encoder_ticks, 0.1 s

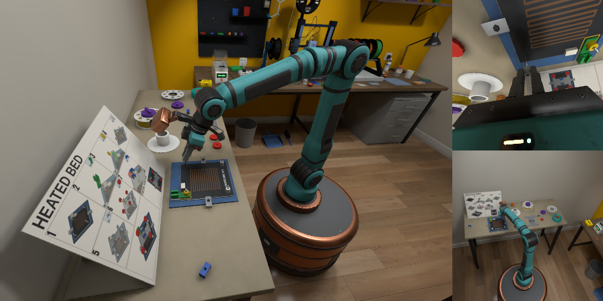R joints -31 -2 108 -6 51 14, 631 326 65, 37 13 -92, -34 94 0, 14. Camera 424 906 563, 8 -79 -61, -99 -14 6
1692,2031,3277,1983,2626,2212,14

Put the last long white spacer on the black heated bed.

1692,2031,3281,1982,2622,2214,9
